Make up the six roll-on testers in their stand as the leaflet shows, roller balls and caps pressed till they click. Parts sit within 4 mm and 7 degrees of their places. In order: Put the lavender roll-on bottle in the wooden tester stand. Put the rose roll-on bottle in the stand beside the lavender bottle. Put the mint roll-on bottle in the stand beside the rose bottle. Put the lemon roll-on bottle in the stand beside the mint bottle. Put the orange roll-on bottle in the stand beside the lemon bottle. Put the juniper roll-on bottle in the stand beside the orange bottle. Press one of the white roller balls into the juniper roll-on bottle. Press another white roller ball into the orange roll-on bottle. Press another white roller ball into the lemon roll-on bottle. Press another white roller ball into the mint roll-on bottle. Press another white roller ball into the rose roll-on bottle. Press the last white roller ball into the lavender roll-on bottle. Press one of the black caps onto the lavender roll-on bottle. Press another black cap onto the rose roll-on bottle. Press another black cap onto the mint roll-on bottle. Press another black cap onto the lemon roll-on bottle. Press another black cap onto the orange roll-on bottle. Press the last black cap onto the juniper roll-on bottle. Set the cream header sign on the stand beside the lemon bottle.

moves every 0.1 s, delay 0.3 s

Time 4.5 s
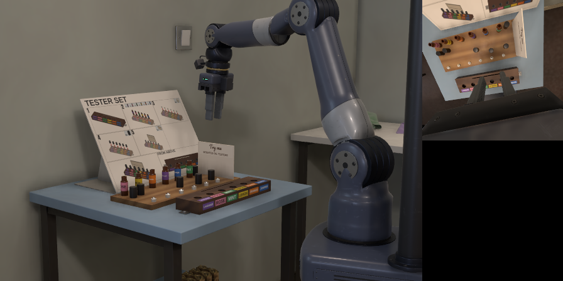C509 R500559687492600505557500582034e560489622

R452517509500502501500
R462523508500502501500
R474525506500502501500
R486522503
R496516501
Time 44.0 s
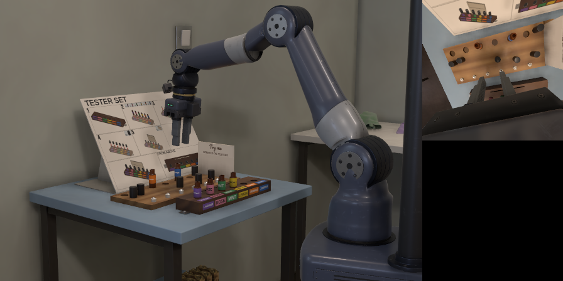C509 R477576679493600505558500582034e545497625

R477525507500502501500
R489521503
R497515500
R500507500
R501503500
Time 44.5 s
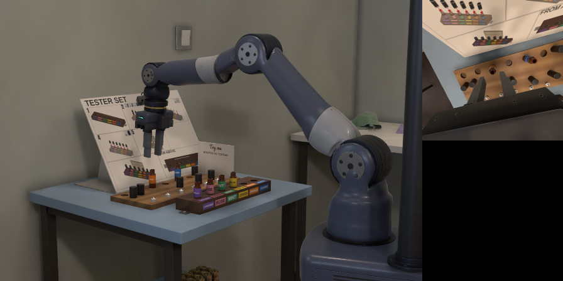C509 R461587684492600505561500579034e532511631

hold
hold
hold
hold
hold
hold
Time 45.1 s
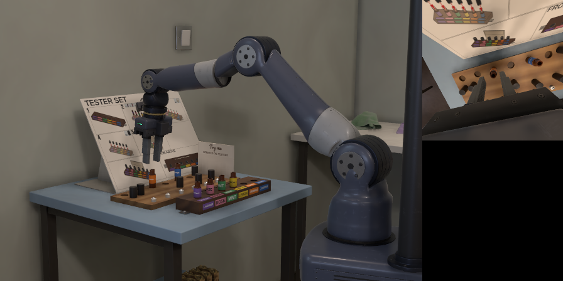C509 R461590684492600506561501579034e532512632

hold
R501508499
R501518499
R501523500
R501521500501500500500
R501518500
R501512499
R501505500
hold
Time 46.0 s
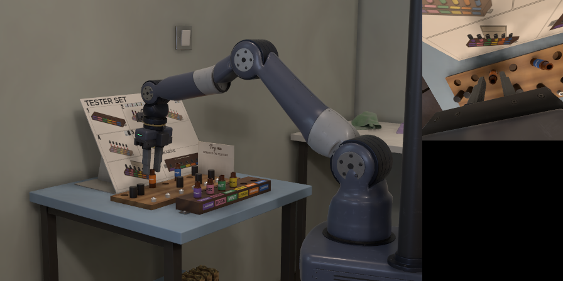C509 R461599684492599506561500579034e530515633

hold
R500499500500501500466
hold
R501499499
hold
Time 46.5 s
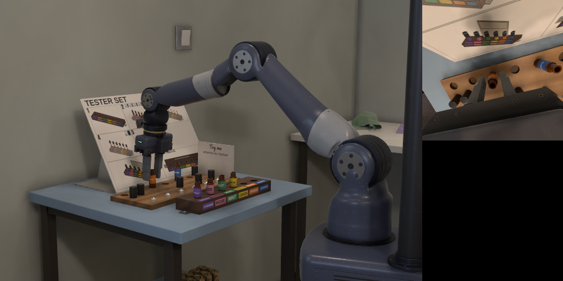C509 R461602684492599506561500579034e530515633

hold
hold
hold
hold
R501488500
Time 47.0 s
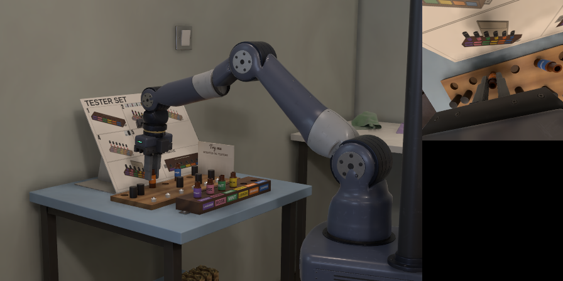C509 R461602684492599506562500579019e530515633

R503476500
R511466499
R523463497
R535465496
R544473495
R550480494
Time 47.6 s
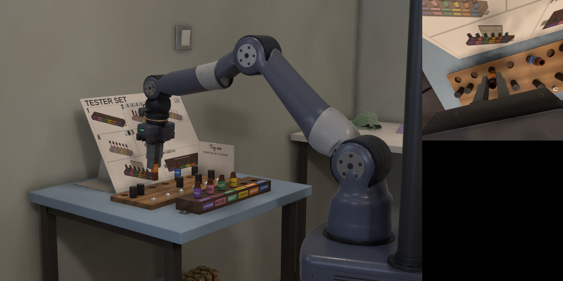C509 R466589683492599507562500579019e535508630

R551485494
R553489494499501499500
R553492494
R553496494500501500500
R554501494
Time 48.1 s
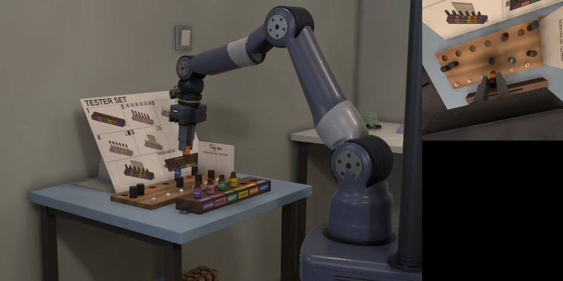C509 R492579680492599506562500578019e554492622

R552507494
R549513495500501499500
R540520496
R528524497
R515522498
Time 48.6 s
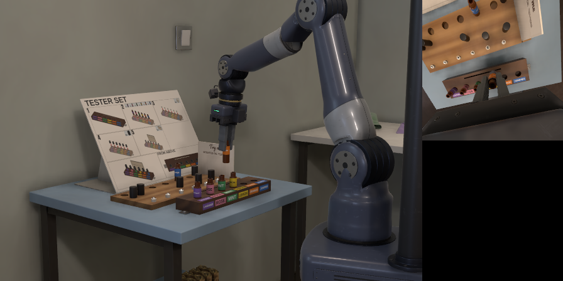C509 R519581677492599506563501578019e570484614

R505516500
R500508500
R500502500
hold
hold
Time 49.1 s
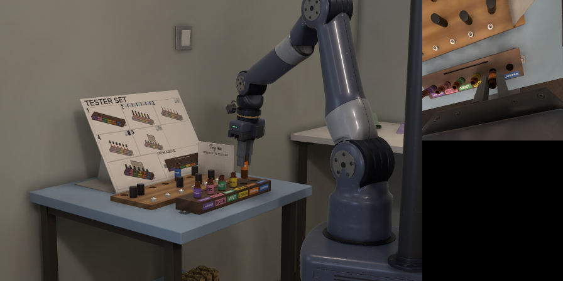C509 R527591676492600506563500577019e571484616

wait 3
R500501500
R500504500
R500505499
R500505499
R500505499
R500506500
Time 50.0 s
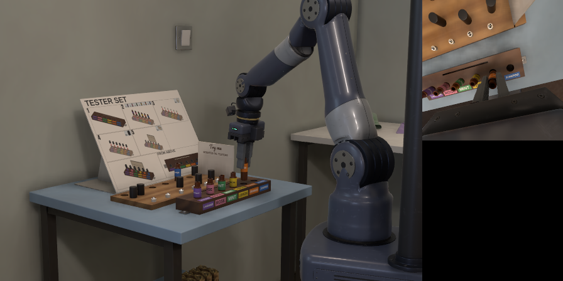C509 R527593676492600506563500577019e570485616

R500505500
R501505500
R501505500
R500506500
R500506500
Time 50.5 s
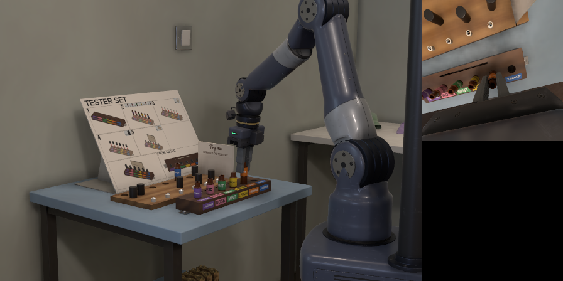C509 R527596676492600506563500577019e569485618

R500505500
R500505500
R501505500
R501505500
R501503500
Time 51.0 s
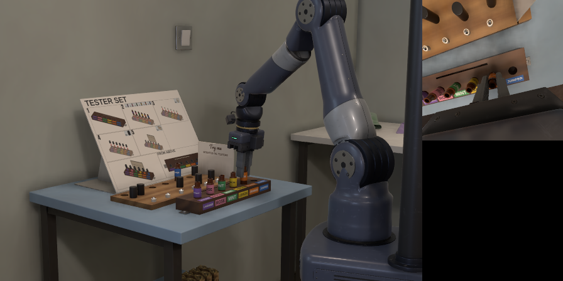C509 R527599676492600506563500577019e568486619

hold
hold
R500500500500500500515
hold
hold
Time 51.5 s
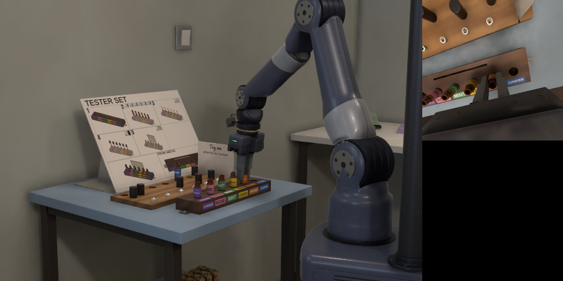C509 R527600676492600506563500577019e568486620

hold
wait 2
R501490500
R500478500
R497467501
R492461504
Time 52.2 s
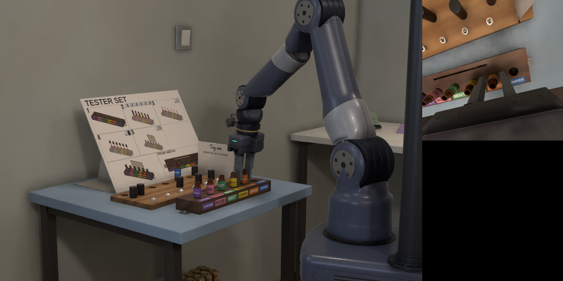C509 R527600676492600506563500577034e568486620

R481463511
R470471518
R463480523500499500500
R460485524
R458490525
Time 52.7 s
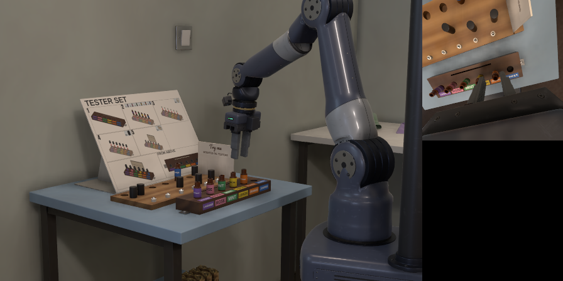C509 R521582679492599506563500577034e569485617

R459494525
R459499525500499500500
R458504526
R460511524
R464516522
